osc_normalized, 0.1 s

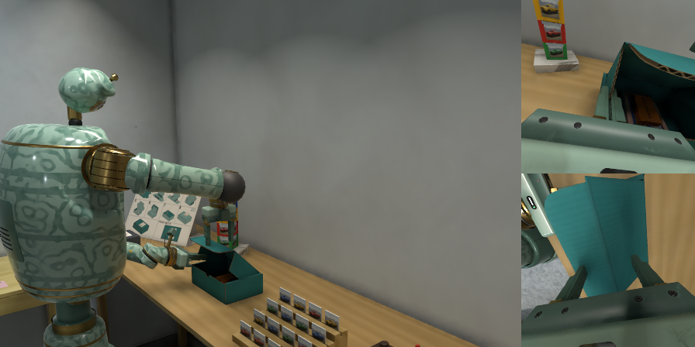R 481 -89 952, -1 0 -100, 100 -10 -1, 80. L 490 33 857, 97 -10 -23, -10 -99 -1, 2. Base. Camera -448 -1381 1459, 65 74 -17, 75 -66 -1

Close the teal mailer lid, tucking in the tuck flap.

[0.000, 0.002, -0.060, 0.000, 0.000, 0.000, -0.30, 0.000, 0.000, 0.000, 0.000, 0.000, 0.000, 1.00, 0.000, 0.000, 0.000]
